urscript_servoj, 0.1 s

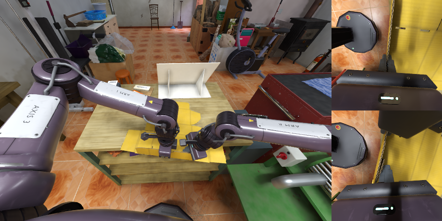R joints 89 42 -108 118 -52 -10 48, 411 -47 39, 12 34 -93, 91 34 25, 0. L joints 101 21 -112 113 -69 2 92, 381 47 54, 1 0 -100, 100 2 1, 3. Torso joints 733. Base. Head 9 46. Camera 136 12 605, 69 10 -72, 15 -99 0
servoj([1.5598, 0.7303, -1.8838, 2.0598, -0.9086, -0.1787, 0.8443]) # right
rq_move(255) # right
servoj([1.7596, 0.3609, -1.9611, 1.9771, -1.2077, 0.0263, 1.6118]) # left
rq_move(249) # left
set_torso([0.733])
set_base([0.000, 0.000, 0.0000])
set_head([0.1500, 0.7998])

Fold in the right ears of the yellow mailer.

servoj([1.5580, 0.7319, -1.8845, 2.0635, -0.9067, -0.1811, 0.8459]) # right
servoj([1.7586, 0.3585, -1.9598, 1.9682, -1.2080, 0.0325, 1.6142]) # left
rq_move(255) # left
set_base([0.000, 0.000, 0.0002])
